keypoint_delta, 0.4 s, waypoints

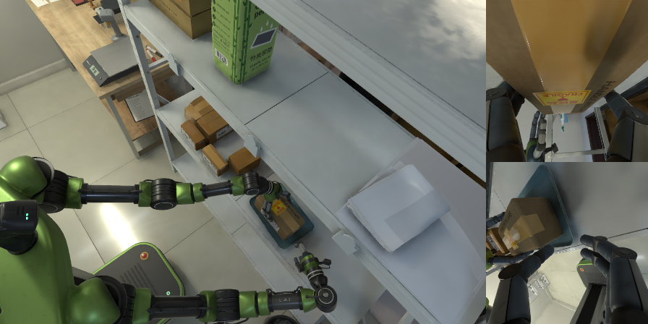R 305 1186 248, -14 82 55, 20 57 -80, 39, tips 0 -29 145, 12 28 147, -12 28 146. L 245 1204 442, 39 84 -37, 79 -11 60, 106, tips 0 61 145, 12 -63 147, -12 -62 147. Camera 1288, 6 87 49, 100 -7 0

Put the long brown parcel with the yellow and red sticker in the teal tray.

R500500500t500500500i500500500m500500500 L501498500513497508485501490t500512500i500490500m500490500
